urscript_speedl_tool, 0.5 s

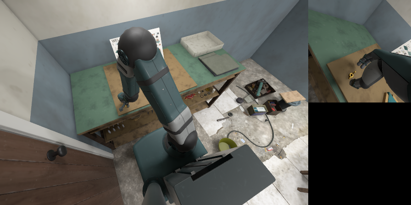R -211 732 421, 1 100 0, -70 1 71, 50, tips 15 14 124, 21 79 126, 4 79 125. Base. Head -24 60. Camera 797, 0 86 50, 100 0 0

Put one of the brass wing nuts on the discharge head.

speedl(in_tool([0.002, 0.001, 0.015, 0.00, 0.00, 0.00]), a=5)
rq_move(124)
set_thumb([0.000, 0.000, 0.000])
set_index([0.000, 0.000, 0.000])
set_middle([0.000, 0.000, 0.000])
set_base([0.000, 0.000, 0.000])
set_head([0.00, 0.00])
